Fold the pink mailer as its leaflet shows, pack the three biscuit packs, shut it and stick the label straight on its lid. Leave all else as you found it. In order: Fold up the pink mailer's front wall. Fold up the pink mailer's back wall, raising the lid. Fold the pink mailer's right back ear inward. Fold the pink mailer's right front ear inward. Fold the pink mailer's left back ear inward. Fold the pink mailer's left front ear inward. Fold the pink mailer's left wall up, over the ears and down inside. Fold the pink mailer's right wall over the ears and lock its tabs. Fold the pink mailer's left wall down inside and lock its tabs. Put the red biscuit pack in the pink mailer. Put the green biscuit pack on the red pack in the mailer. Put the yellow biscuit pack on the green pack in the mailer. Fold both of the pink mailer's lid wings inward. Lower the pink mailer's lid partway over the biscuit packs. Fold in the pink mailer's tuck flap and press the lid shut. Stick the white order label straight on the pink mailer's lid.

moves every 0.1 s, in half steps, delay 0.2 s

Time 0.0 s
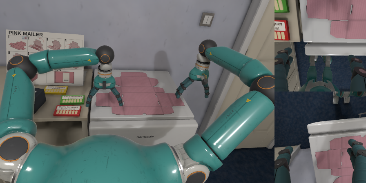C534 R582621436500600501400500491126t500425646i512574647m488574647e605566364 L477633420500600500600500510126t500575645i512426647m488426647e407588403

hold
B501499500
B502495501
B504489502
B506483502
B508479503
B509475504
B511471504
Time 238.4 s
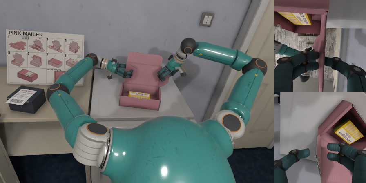C534 R553621473475591533421500439034t500471629i512522630m488522630e638579433 L508623480598521496504500600003t500511630i512491631m488491627e431621412

Rt500504500i500496500m500496500
R501500502498498501500t500505500i500495500m500495500
R501500502498494501500i500495500
R502500503500494500500t500504500i500495500m500495500
R502502503500494500500t500503500i500495500m500495500
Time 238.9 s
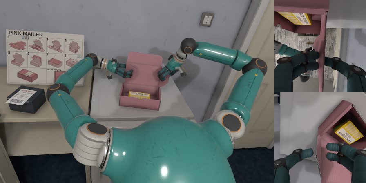C534 R553621473475591532421500438024t500478629i512519631m488519630e638579433 L508623480598521496504500600003t500511630i512491631m488491627e431621412

R501502502500496500500t500503500i500495500m500495500
Rt500504500i500495500m500495500
Rt500504500i500495500m500495500
Rt500504500i500495500m500495500
Rt500504500i500495500m500495500
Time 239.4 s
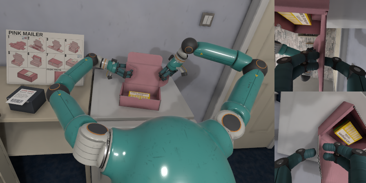C534 R553621473473591531424500435012t500483630i512512631m488512630e639580432 L508623480598521496504500600003t500511630i512491631m488491627e431621412

Rt500504500i500495500m500495500
Rt500505500m500496500
Rt500500499i500500499m500499500
Rt500505496i500497497m500496497
Rt500510493i500493495m500492494
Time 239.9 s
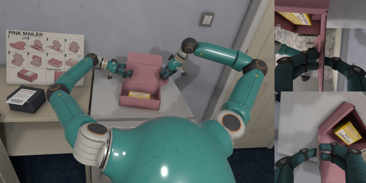C534 R553621473473591531424500435000t500489630i512506631m488506631e639580432 L508623480598521496504500600003t500511630i512491631m488491627e431621412

Rt500513491i500490494m500489493
hold
Rt500512492i500490495m500488493
R498498501500508500500
R494498502500524500500m500489493
R491498504500534500500e477482506
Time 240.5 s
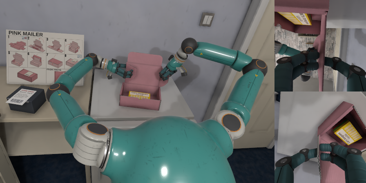C534 R553621473473591531424500435000t500490629i512505629m488506630e639580432 L508623480598521496505500600003t500511630i512491631m488491627e431621412

R489498505502536499500e471478508
R487498506502536499500e468482510
R489500508500538500500e466484511
R487500509500538500500
R488498511502536499500
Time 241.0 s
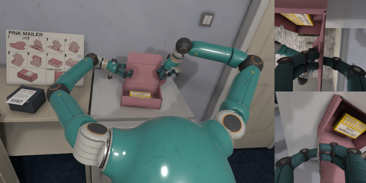C534 R551621474483591537409500458000t500490629i512505630m488505630e633576435 L508623480598521496504500600003t500511629i512491631m488491627e431621412

R489498508502528499500
R493498505501514502500
Li500509495
R503500500500500500500
hold
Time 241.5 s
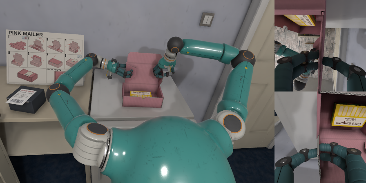C534 R548621476493591540401500484000t500490629i512505630m488505630e625573437 L508623481598521496504500600003t500511629i512491632m488490627e431621412

R498500501t500506496i500495497m500494496
R496500505t500500499i500499500m500499500
R491500504t500498500i500501500m500501500
R486500500500496500500t500498500i500503500m500503500
R483500497502490503500t500497500i500505500m500505500
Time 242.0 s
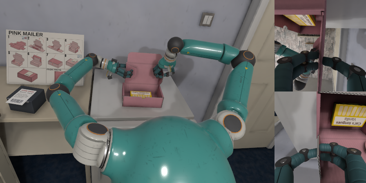C534 R548621477493591540401500484000t500489629i512505630m488505630e625573437 L508623481598521496504500600003t500511629i512491632m488490627e431621412

R485500496505486504500t500494500i500510500m500510500
R487500495506478505500t500484499i500515500m500515500 L500504500
R488500494509468509500t500477499i500520500m500520500
R493500493511462512500t500479499i500517500m500516500
R496500491512456514500t500485499
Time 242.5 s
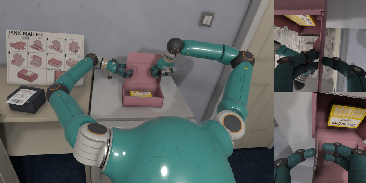C534 R544621476487590542404498474018t500479630i512514630m488515630e625574437 L508623481598521496504500600003t500511629i512491632m488490628e431621412

R498500490514452512500t500492500i500505500e557524477
R499500488515448514500t500497501m500502500e556526473
R501502487515446514500t500501502e558530471
R504502488513446515500t500505502
R504502488513448515500t500507502 Lt500489493i500510494
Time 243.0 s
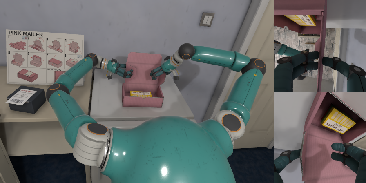C534 R543621473459581541423493436059t500455629i512531630m488530631e639580432 L508623480598521496504500600003t500511629i512491632m488490628e431621412

R504502488513450515500t500509501
R505502489514452512500t500509500
R504502492512458511500t500509500
R503500493510466510500t500507500
R501502494506476508500t500505500
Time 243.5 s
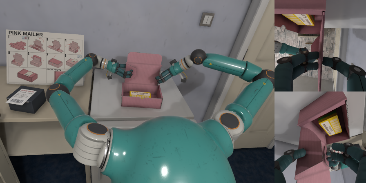C534 R544621470433569526461496408052t500462631i512531630m488531631e651588425 L508623480598521496504500600003t500511629i512491631m488491627e431621412

R500502497502486503500
R500502500t500501501
R498502501500498500500
R498502501500498500500
Rt500499500
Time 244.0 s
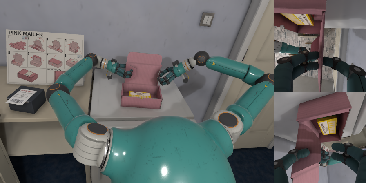C534 R545621469425564516479500402045t500469631i512531630m488531631e654591424 L508623480598521496504500600003t500511629i512491631m488491627e431621412

Rt500498500
R496502498 L503504500503500500500
R492506486499506498500t500498500 L503504493513502501500
R490510472500512500500t500498500 L501506484524506500500
R494514470 L501506480529506499500
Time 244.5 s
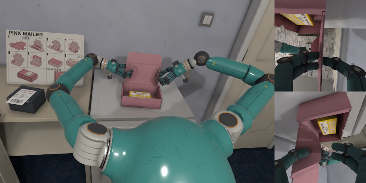C534 R545621469425564516479500402046t500468631i512531630m488531631e654591424 L508623480598521496504499600003t500511629i512491631m488491627e431621412

R497514475t500499500 L501508480530506501500
R498516480 L502510482531508503500
R498518480499500498500 L502510482531508503500
R501518480 L502512482531508503500
R499518481 L502512482531508503500
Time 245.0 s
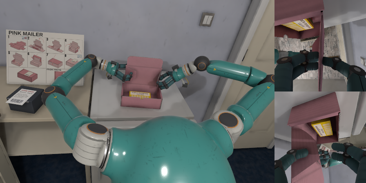C534 R544624462426564520474501403048t500466631i512531630m488531631e656591421 L508624475597523496510474596003t500511629i512491632m488490627e427623409

R500520483 L500514483531506503500e485504486
R501520484 L500516483531506503500
R502520486 L500516483532508504500
R501522487t500501500 L501518484532506504500
R501524487 L500518486531504503500i500511493
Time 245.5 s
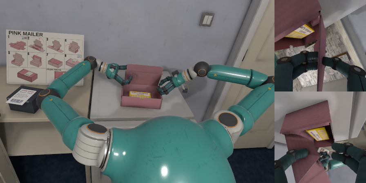C534 R544629457426564520474500404049t500465631i512531630m488531631e657592420 L508626471597526498516449585003t500511629i512491632m488490627e423625405

R502522489t500501501 L501518487528502502500
R501512494 L500512493518502502500
hold
L500504500
L500504500501500502500
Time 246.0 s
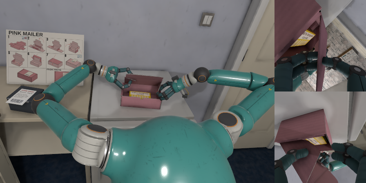C534 R544634454426564520474500404048t500466631i512531630m488531631e658593419 L508630467596528502519430569003t500511629i512491632m488490627e420628401

hold
hold
R531474503492496496500t500504498i500496500m500496500
R561444506484490487500t500505498
R565420506468482476500
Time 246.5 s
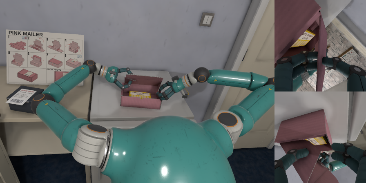C534 R544634454426564520474500404047t500466631i512531630m488531631e658593419 L508630467596528502519430568003t500511629i512491632m488490627e420628401

R549412504455474468500i500500501m500499500e461470542
R516420508453470467500t500503499i500499500m500499500
R482436515454470466500t500501500
R442460521455472468500i500499500
R410478524459474470500
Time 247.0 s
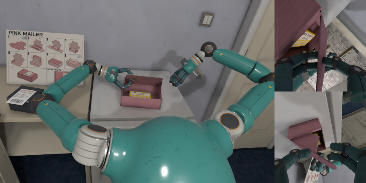C534 R557615455441579487488475404039t500472629i512528631m488527630e653587423 L508630467596529502520430568003t500511629i512491632m488490627e420628401

R395490525463478472500
R394492523467480474500 Lt500489494i500512492
R395498515480488485500
R400508504494496495500
R431522489
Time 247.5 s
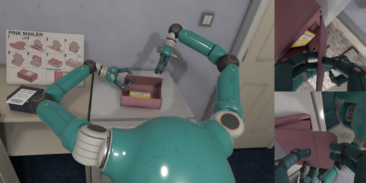C534 R536609460470579447498444417037t500472629i512527631m488527630e610582447 L508630467596528502520430568003t500511629i512491632m488490627e420628401

R465534478
R489530478514500502500e524490496
R497520485530500501500
R499510488539500500500
R500508490543502499500
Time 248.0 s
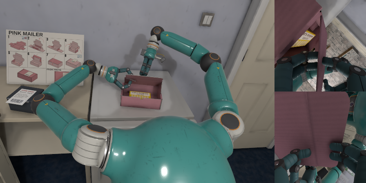C534 R520614457473580446499444417037t500472629i512527630m488527630e597583449 L508630467596529502520430568003t500511629i512491632m488490627e420628401

R501508494544500501500i500501501
R501510494544500501500
R500512497543500499500
R500514497545500498500
R502516499546500499500i500501502
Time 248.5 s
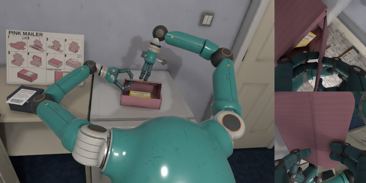C534 R520616455473594481498480402037t500472630i512527630m488527630e605575444 L508631467596529502520429568004t500511630i512491632m488489628e420628401

R500518500546500499500
R501522504545500498500e509490491
R501526509543500499500e504500499
R501532519i500501503
R501536526501500502500
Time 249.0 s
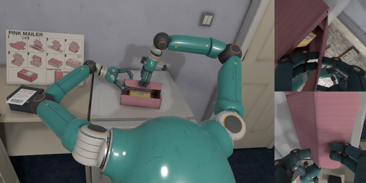C534 R520619456475595520498521402038t500472630i512527629m488527630e609568440 L508631467596529502520429568004t500511630i512491632m488488628e420628401

R501534529478500501500
R500528524466500500500i500500503
R502520516474500501500i500500503
Ri500498502
R502506503497500500500i500503501
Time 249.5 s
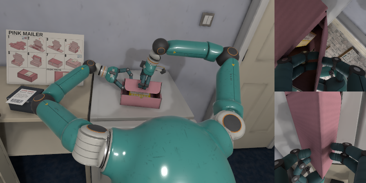C534 R520626460475595517499517402039t500472630i512530631m488527630e609574443 L508630468596529502519429568003t500511630i512491632m488489628e420628401

Rt500502499i500500499m500498499
Rt500503499i500499498m500497499
hold
R500506503504502499500i500498499
R500506503512502499500 Lt500490495i500512491m500511493
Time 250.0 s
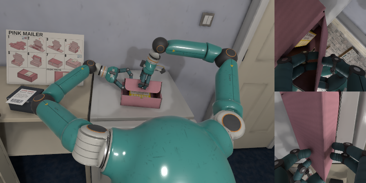C534 R520626461474596513499513401041t500472629i512532632m488528630e609575444 L508630467596529502519429568003t500511630i512491632m488489628e420628401

R498506501516500498500
R498506501517500500500
R497506502517500500500
R498506504519500499500
R498506504516500498500
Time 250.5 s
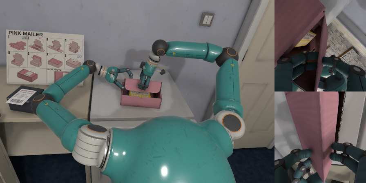C534 R520627461474594523499523403038t500473629i512531631m488527629e609574443 L508630467596529502519429568003t500511630i512491632m488489628e420628401

hold
hold
hold
L502500499t500495498i500506496m500506497
L503498500t500500499i500501500m500501500
Rm500498501 L503496500t500502500i500499500m500499500
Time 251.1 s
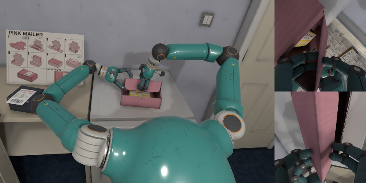C534 R519627462474591532499533406037t500474628i512531631m488526629e609572442 L508630467596529503519429568003t500511630i512491632m488489628e420628401

Rt500502500i500499499 L501494502t500503500i500497500m500497500
R498504501 L495494503t500504500i500496499m500496500
Ri500498499m500498500 L483496504t500507500i500491499m500492500
L462498505i500492498m500491501
L439498504i500493498m500492501
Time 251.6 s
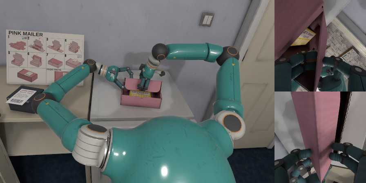C534 R519627462474591532499533406038t500473629i512531631m488526630e609572442 L508629468596529502520430568010t500514630i512487632m488486629e420627402

L432496504i500498499m500494501
L430494505i500501500m500499501
L432490504m500504501
L436488503m500506500
L461492503i500501500
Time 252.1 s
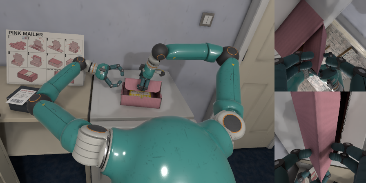C534 R519627462474591532499533406038t500473629i512531631m488526630e609572442 L493628469596529502520430568025t500520630i512480630m488476630e417626398

hold
L500500500m500501500
hold
R500504500500500500500
R500510497507500500500
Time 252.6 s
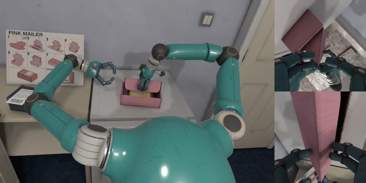C534 R519627462474591532499533406038t500473629i512531631m488526630e609572442 L484626469596529502520430568021t500520630i512481630m488481630e416625397

R500516493514500500500e497490495
R499520491519500499500
R499522491520500498500
R500522493520500498500
R500522493519500499500
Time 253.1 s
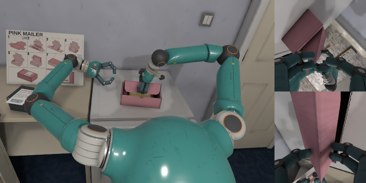C534 R519630460474587543499544410038t500473629i512531631m488526630e608571441 L484626469596529502520430568021t500520630i512481630m488481630e416625397

R501522494520500501500
R499520496519500499500
R500512497512500499500
R500506500
hold
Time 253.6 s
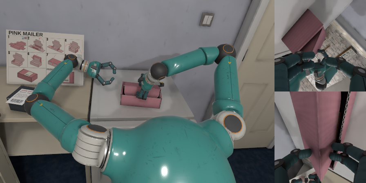C534 R519635459475578557500559420038t500473629i512531631m488526630e604570442 L484626469596529502520430568021t500520630i512481630m488481630e416625397

hold
R502500499473502500500
R501498494448504500500
R500498493438502502500e522520507
R499500491436502503500t500504499i500500501m500497499
R499504488441502503500i500500499
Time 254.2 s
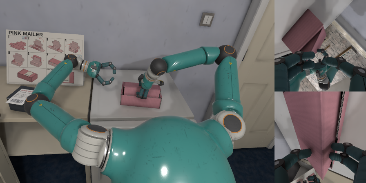C534 R519635457475587543499544410038t500473629i512530631m488526630e607572442 L484626469596529502520430568021t500520630i512481630m488481630e416625397

R499510488447500501500i500499499m500498500
R499516491454500501500t500502500i500498499m500498500
R498518494464502501500t500502500m500498500
R499518496481502501500t500503500i500498500m500498500
R501518494t500504499i500497499m500497499
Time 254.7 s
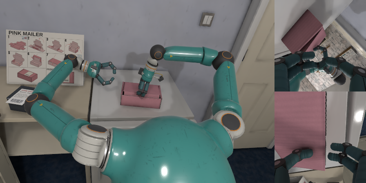C534 R519637454474596495498495400032t500477628i512529630m488523630e608580446 L484626469596529502520430568021t500520630i512481630m488481630e416625397

R499516496t500504499i500497499m500497499
Rt500504499i500496499m500497499
R500504500t500503500m500497499
Rt500503500i500496500m500497500
Rt500494503i500498502m500504502
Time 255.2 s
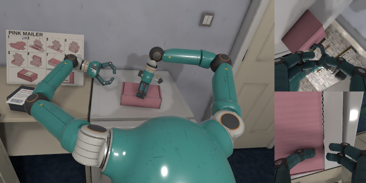C534 R519640453474596488497486401023t500481627i512525629m488519629e608583448 L484626469596529502520430568021t500520630i512481630m488481630e416625397

R500504500t500492504
R500506500t500491504 L500502500
Rt500493503
hold
hold
